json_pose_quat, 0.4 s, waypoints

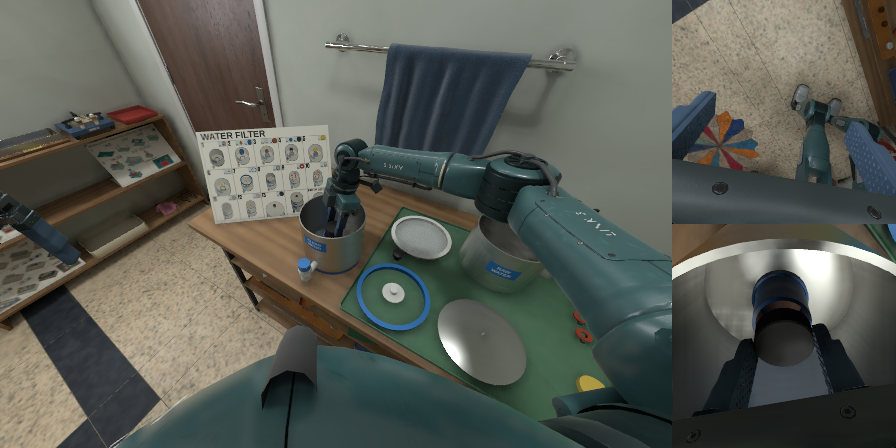R 558 -71 114, -4 19 -98, -97 -25 -1, 48. L 351 398 304, 1 0 -100, 18 -98 0, 110. Base. Head -8 45. Camera 110 -11 563, 70 -10 -70, -14 -99 0
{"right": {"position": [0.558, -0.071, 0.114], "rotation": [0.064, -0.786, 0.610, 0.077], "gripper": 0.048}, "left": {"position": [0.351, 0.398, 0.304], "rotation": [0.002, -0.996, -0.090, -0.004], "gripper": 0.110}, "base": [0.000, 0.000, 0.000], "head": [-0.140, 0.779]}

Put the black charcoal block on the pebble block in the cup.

{"right": {"position": [0.559, -0.069, 0.104], "gripper": 0.038}, "head": [-0.139, 0.780]}
